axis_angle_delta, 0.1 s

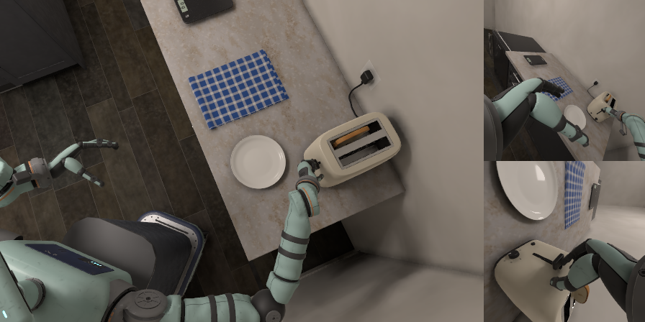R 563 -525 172, 43 -58 -70, 68 71 -17, 17, tips 12 18 105, 12 60 105, 6 36 62. L 333 -35 424, 14 -92 -35, -93 -25 27, 81, tips 13 10 103, 18 -89 104, 3 -89 105. Camera 314 -378 1114, 20 8 -98, 37 -93 0

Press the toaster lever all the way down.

right position: -0.1 0.0 -2.5; rotation: -0.76 -0.47 -0.44 0.1; gripper: 1.7; thumb: 0.0 0.0 0.0; index: 0.0 0.1 0.0; middle: 0.0 0.0 0.0
left position: -0.1 0.1 0.0; rotation: -0.74 -0.66 -0.11 0.1
